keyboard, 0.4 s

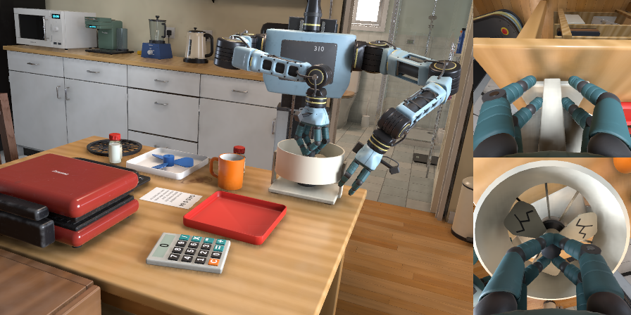R 244 364 1256, 0 100 0, -71 0 70, 0, tips 20 -3 129, 19 5 130, -19 7 130, -19 -10 130. L 361 447 1209, -40 90 17, -39 0 -92, 45, tips 19 31 131, 19 -30 131, -19 -21 131, -19 21 131. Base. Camera 498, 2 30 95, 100 -6 0

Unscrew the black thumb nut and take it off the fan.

R> e2 z13 thumb 0 -20 5 index 0 24 8 middle 0 22 8 ring 0 -21 7
